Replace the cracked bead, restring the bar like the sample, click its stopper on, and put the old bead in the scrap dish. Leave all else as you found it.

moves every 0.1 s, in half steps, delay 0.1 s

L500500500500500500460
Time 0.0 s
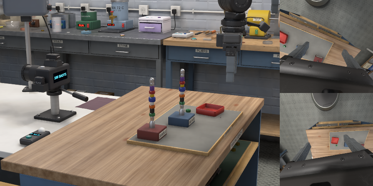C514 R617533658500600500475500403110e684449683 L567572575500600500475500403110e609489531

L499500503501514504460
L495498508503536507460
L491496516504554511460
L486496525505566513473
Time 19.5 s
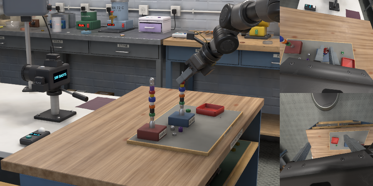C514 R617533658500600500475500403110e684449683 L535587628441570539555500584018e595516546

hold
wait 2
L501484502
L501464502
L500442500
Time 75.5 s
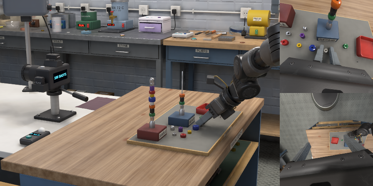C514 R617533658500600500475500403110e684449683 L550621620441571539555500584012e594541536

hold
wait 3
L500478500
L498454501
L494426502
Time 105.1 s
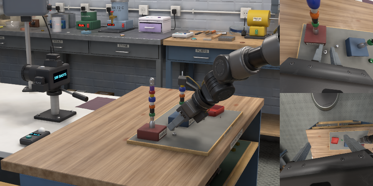C514 R617533658500600500475500403110e684449683 L527616598441571539555499583025e597538523

L500516500
L500530500
L500528500
L500514500
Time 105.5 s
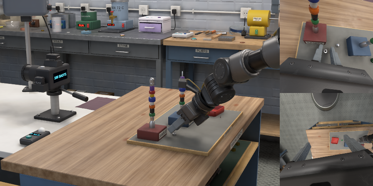C514 R617533658500600500475500403110e684449683 L527620598441571539555499583025e597541524

hold
hold
L500500500500500500482
L500500500
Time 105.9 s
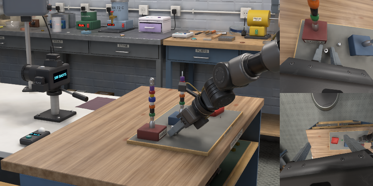C514 R617533658500600500475500403110e684449683 L527621598441571539555500583025e597541524

hold
hold
hold
hold
L501476502
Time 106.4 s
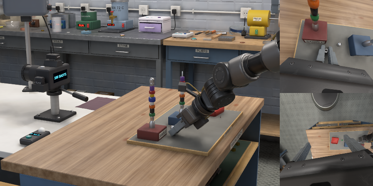C514 R617533658500600500475500403110e684449683 L527621598441571539555500583012e597541524

L501450504
L504424516
L510410531498498501500e500440511
L512402542e498434522
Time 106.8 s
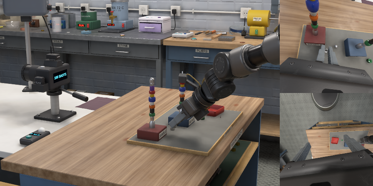C514 R617533657500600500475500403110e684449683 L527610600441571539555499583012e597532524

L514404546500500500500e497438527
L512408549e501438530
L512406549
L512406549
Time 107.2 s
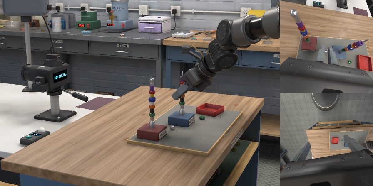C514 R617533658500600500475500403110e684449683 L530590610441570539555500584012e597519530

L516412552
L519432566
L520458574
L513492557
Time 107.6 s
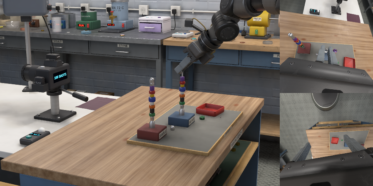C514 R617533658500600500475500403110e684449683 L533573622441571539555500584012e597511541

L507512534
L503516514
hold
hold
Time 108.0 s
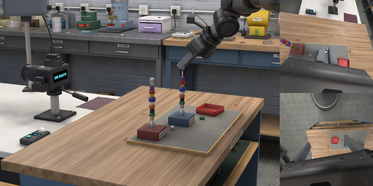C514 R617533658500600500475500403110e684449683 L535575629441571539555500584012e597512545

hold
hold
hold
L500506500
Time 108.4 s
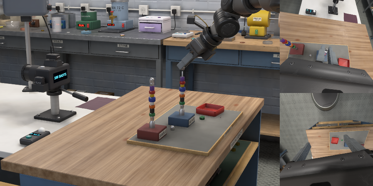C514 R617533658500600500475500403110e684449683 L535575629441571539555500584012e597512545

L499514498
L502522499
L500524500
L500522500
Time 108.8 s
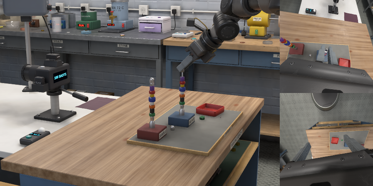C514 R617533658500600500475500403110e684449683 L535578628441571539555500584012e596514545

L500514500500500500515
L502506499
hold
hold
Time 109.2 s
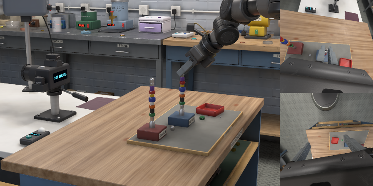C514 R617533658500600500475500403110e684449683 L535581628441571539555500584024e596515545

hold
hold
L517498489
L534498476
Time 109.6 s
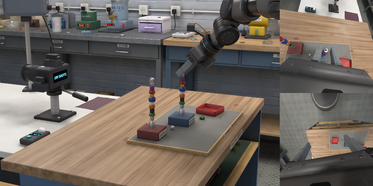C514 R617533658500600500475500403110e684449683 L536581628441571539555500584027e596515544

L532508466e506490466
L517526466e503504469
L489556466e496534474
L464582469
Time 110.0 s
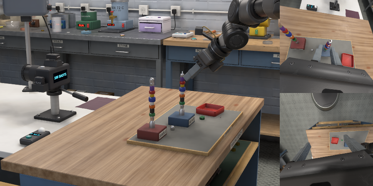C514 R618533658500600500475500403110e684449683 L540586621441570539555500584027e596517537

L454592469
L453590467
L457588467
L462584469
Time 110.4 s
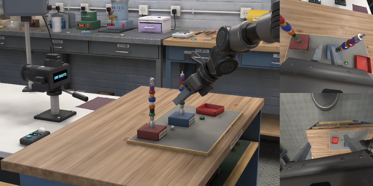C514 R617533658500600500475500403110e684449683 L530605614441571539555500584027e595531535

L473568480
L486548491
L496524500
hold
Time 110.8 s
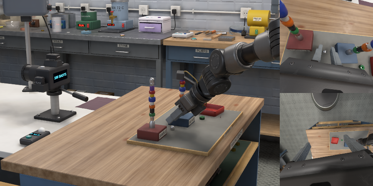C514 R617533658500600500475500403110e684449683 L526616611441571539555500584027e595539535

hold
hold
hold
hold
L500516500
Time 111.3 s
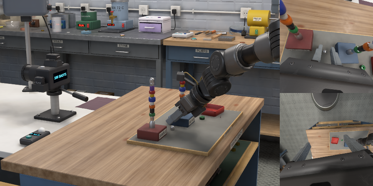C514 R617533658500600500475500403110e684449683 L526616611441571539555500584027e595539535

L500528500
L500526500
L499514498
hold
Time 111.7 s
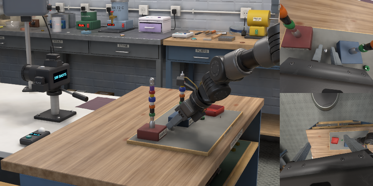C514 R617533658500600500475500403110e684449683 L526621611441571539555500584027e595542536

hold
hold
L500500500498500501473
hold
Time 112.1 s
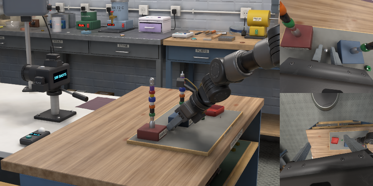C514 R617533658500600500475500403110e684449683 L526621611441571539555500584027e595542536

L500500500500500500500
hold
hold
hold
hold
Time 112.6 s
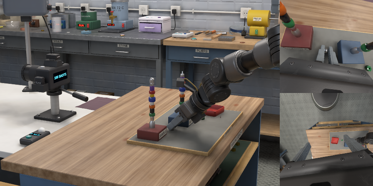C514 R617533658500600500475500403110e684449683 L526621611441571539555500584013e595542536

hold
L501478502e499478503
L501452502
L503424507
L507410512
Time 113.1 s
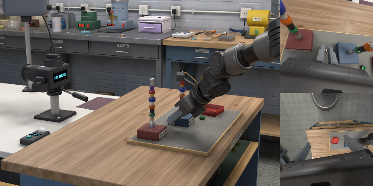C514 R617533658500600500475500403110e683449683 L526612612441571539555500584013e595535535

L508400516
L510402520
L511402522
L511402522e508436514
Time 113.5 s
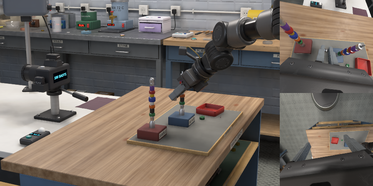C514 R617533658500600500475500403110e684449683 L528592615441570539555500584013e596523535

L511402524e510436515
L515410527e511440522
L523434543
L527466554
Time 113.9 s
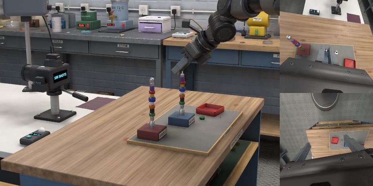C514 R617533658500600500475500403110e684449683 L531574621441571539555500584013e597511540

L522496547
L513514527
L506516510
hold
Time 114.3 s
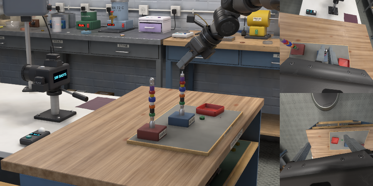C514 R617533658500600500475500403110e684449683 L535574629441571539555500584013e597511545

hold
hold
L501506502
L501512502
